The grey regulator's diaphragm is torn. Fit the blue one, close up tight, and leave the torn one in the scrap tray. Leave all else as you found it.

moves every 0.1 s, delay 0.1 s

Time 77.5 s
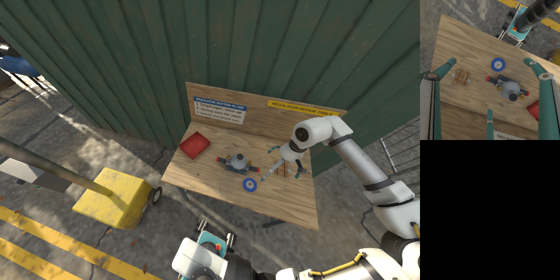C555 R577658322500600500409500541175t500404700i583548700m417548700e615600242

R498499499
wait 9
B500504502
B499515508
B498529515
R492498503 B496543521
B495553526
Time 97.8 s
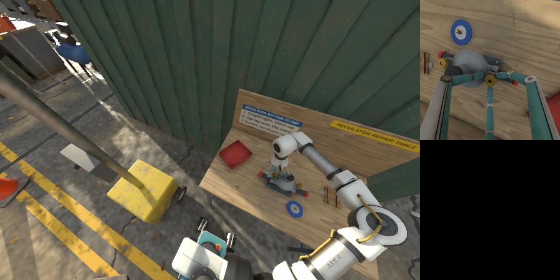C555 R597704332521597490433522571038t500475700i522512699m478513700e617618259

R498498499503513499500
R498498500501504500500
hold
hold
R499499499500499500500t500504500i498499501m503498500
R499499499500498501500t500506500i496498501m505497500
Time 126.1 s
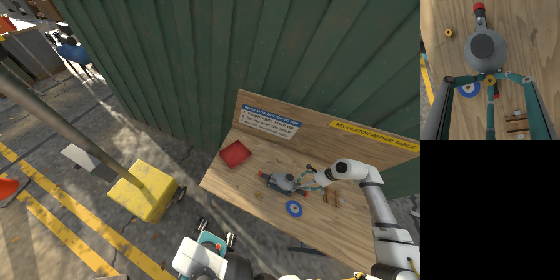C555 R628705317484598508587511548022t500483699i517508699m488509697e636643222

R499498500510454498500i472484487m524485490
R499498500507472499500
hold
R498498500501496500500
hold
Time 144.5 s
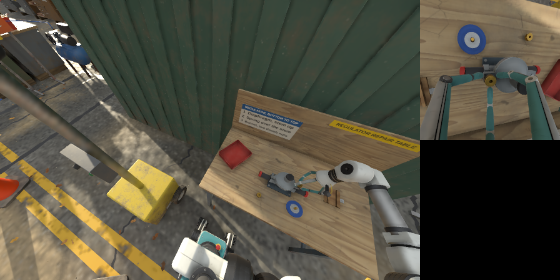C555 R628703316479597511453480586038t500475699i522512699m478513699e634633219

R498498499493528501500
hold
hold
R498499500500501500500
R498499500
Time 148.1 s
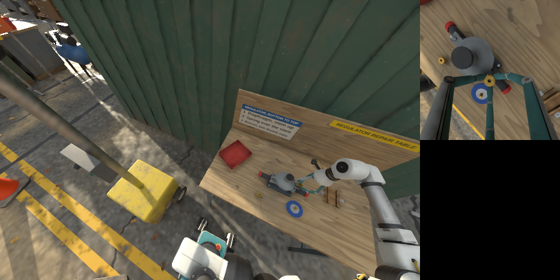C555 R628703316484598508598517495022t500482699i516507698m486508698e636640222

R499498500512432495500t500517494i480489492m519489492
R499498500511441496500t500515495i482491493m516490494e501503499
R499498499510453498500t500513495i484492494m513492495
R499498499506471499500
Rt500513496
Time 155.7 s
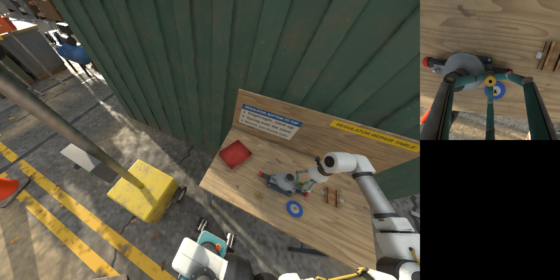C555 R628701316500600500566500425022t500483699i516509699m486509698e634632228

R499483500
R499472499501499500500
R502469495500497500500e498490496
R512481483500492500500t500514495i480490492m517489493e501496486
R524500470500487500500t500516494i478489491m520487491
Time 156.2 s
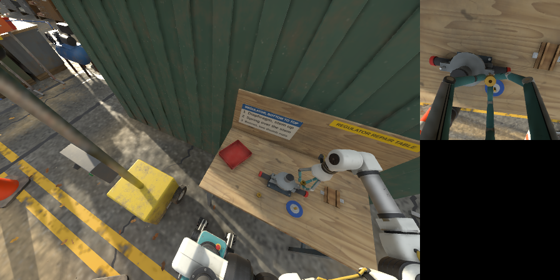C555 R628694316499600500567501426022t500483699i516509699m486509698e633630227

R534521460500481500500t500518494i475487490m522486490
R538533455500476500500t500517494
R539541455500472500500t500514495i479488491m519488492
R537543456500470500500t500511497i483491494m515490494
R535547458499471499500
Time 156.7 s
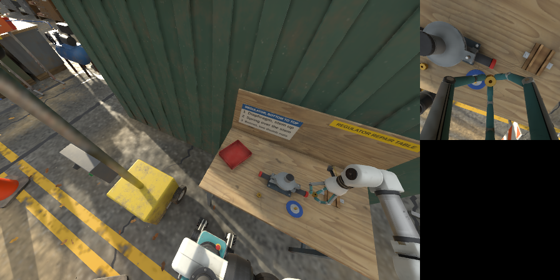C555 R643702300499600500586501449021t500483698i515509699m486509698e636637211

R532548462500473499500
R524547471500479499500e500517477
R515542481500485500500e500511486
R506531491t500513496i482490493m516490494
R501521496t500512496i483491493m515491494
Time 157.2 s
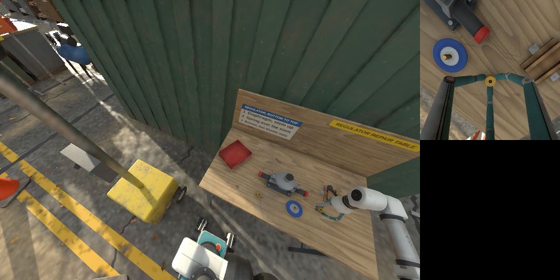C555 R656725285499600500599501485022t500483699i515509699m485508698e636647199

R499510499500499499500
Ri483491494
hold
Rt500514496i482489493m519489493
Rt500516495i479488492m521488492
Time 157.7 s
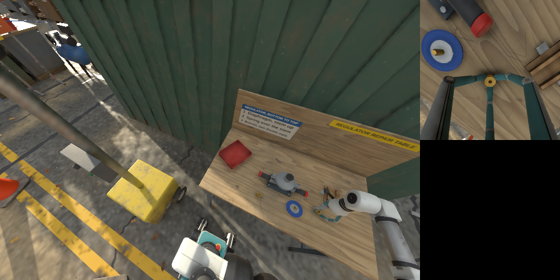C555 R657729285500600500599500487022t500483698i515509698m485508698e636647198

Rt500513496i483490494m517490494
Rt500504499i494497498m506497498
R499499499500499500500t500499500i501500500m499500500
Rt500499500i501501500m499501500
R499497500500500500500t500498500i501501500m499501500
R498491500500501500500t500498500i502501500m498501500
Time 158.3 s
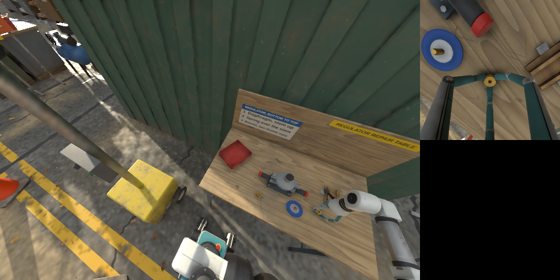C555 R657729285500600500599500488025t500481699i516510699m483509699e636647198

R498483500t500494500i505503500m495503500
R497471501500499500500t500489500i510506500m490506500
R494461503500497500500t500484501i514508501m486508501
R484454513500492500500t500483501i516508501m484509501
R472450524500487500500t500487500i513506500m488507500
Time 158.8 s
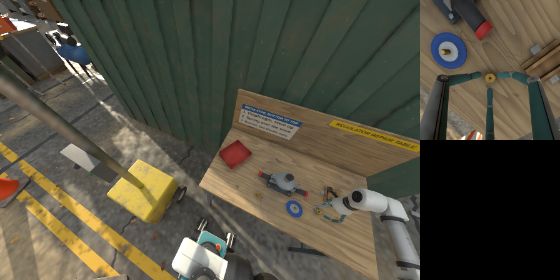C555 R656721285500600500599500488050t500468699i527516699m473515699e636646198

R462453533500483500500i507504500e500478529
R456457538500480500500i503502500
R453461540500478500500m499501500
R452463541500477500500
R451466542500477500500
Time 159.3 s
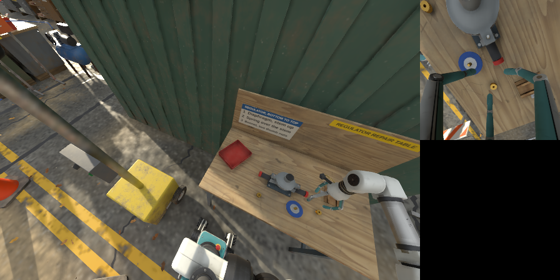C555 R641701299500600500599500514077t500455699i539523699m461522699e635636210

R451468542500477500500
R450471543500478500500e489479547
R451476542500481501500e487481547
R459488535500485500500
R470501525500490500500
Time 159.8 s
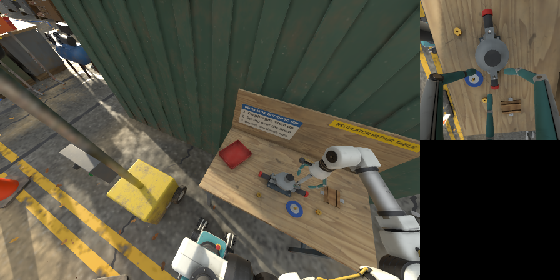C555 R620688318500600499588500547077t500455699i539523699m461522699e631627231

R484506513
R493503504501498501500
hold
hold
hold
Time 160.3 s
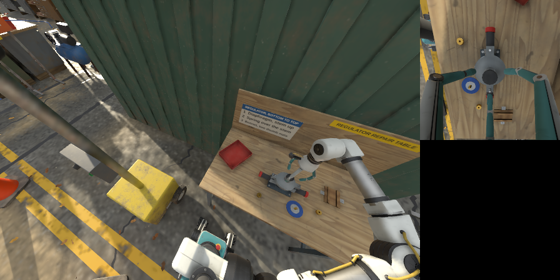C555 R612688324500600500584501555077t500455699i539523699m461522699e630626238

R499508500t500503500i498499500m502499500
R499516500t500508500i493496500m507496500
R499521500t500512500i490494500m510494500
R499519500t500512500i490494500m510494500
R498512499t500512500i490494500m510494500
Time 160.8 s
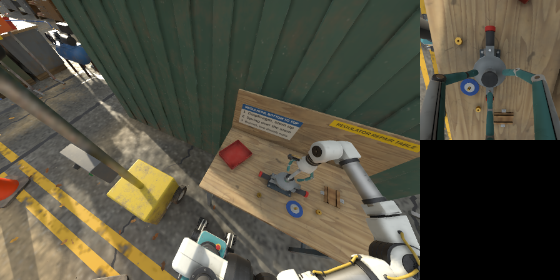C555 R612693325499600500584501555062t500463699i533519699m467519699e630628238

R498506499t500510500i490494500m510494500
Rt500504499i494496499m506497499
Rt500510497i487492496m513493496
Rt500517494i478488492m521488492
Rt500519494i477487491m522487491
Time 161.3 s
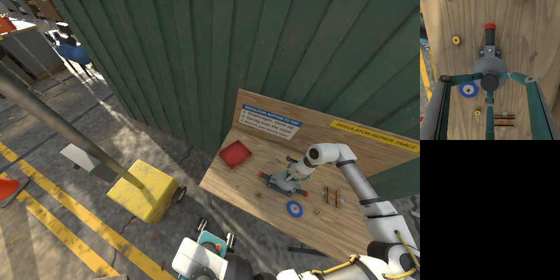C555 R612697325499600500584501555035t500476698i521512699m480512698e631630237

hold
R498497499i478486491m521487492
R498491499
R498481500
R498466500e496487501
R498451500e493480503
R499437501
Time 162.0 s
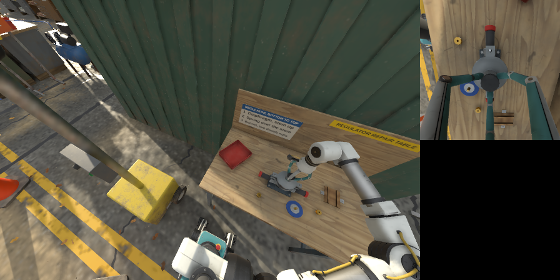C555 R612692325499600500584501555034t500476698i520513698m480512698e630628238

R500432505i479485491
R505444518
R511465532
R516495547
R520519555
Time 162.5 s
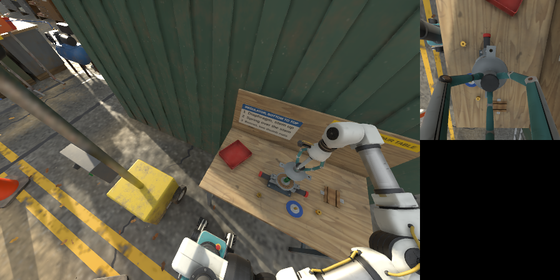C555 R614668330499600500584501555034t500476698i520512698m480511698e624618245

R520538556500500499500
R519548552e480522548
R516557544
R514563536t500517495i479485492
R510568527
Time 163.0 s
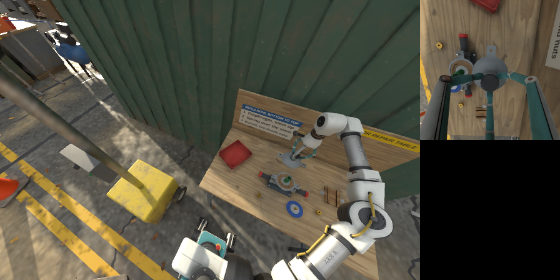C555 R623684353499600499584502555034t500476698i520512698m480511698e615625266

R507570520
R504564512
R501555505
R499539501
R499524499
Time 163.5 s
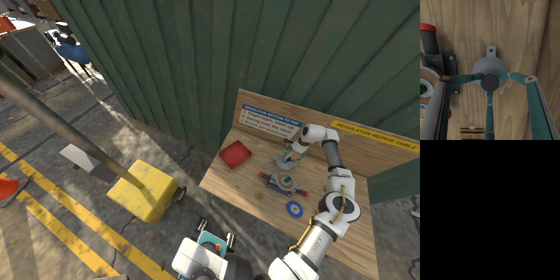C555 R627713362499600499584501555034t500476698i520511698m480511698e613640274

R498510499
hold
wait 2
R499500499t500509498i489492497m511494497
R499500499500501500500t500501500i500500501m500500501
Rt500499500i501500500m499500500
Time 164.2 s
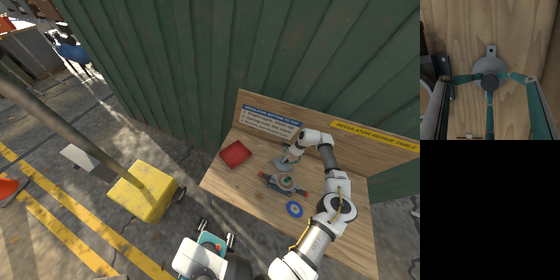C555 R627720363500600500584501555034t500476698i520512698m480511698e614643274

R498499499500500499500t500499500i501500500m499501500
Rt500498499i501501499m499501499
R498496499500500500500t500498500i502501500m498501500
R499490499t500491501i508505500m492505500
R499481499t500490502i510506501m490506501
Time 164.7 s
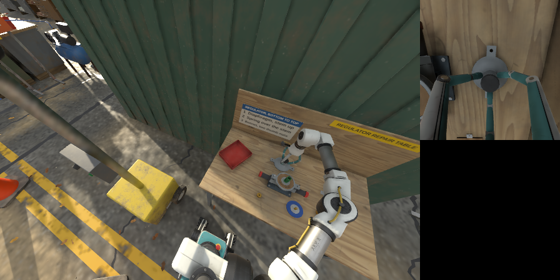C555 R627720363500600500584500554040t500473698i523513699m477513698e614643274

R498466499t500492501
R496453495t500496500
R491446482t500498500
R486446465
R481453448e527472450
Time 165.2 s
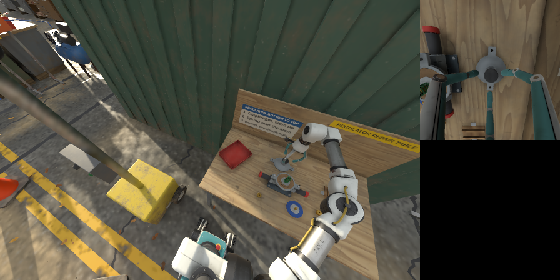C555 R626705361500600500584500554063t500462699i533519700m467519699e614636271

R476462438e528475443
R473472432
R472481432
R477496443
R482508459499499501500
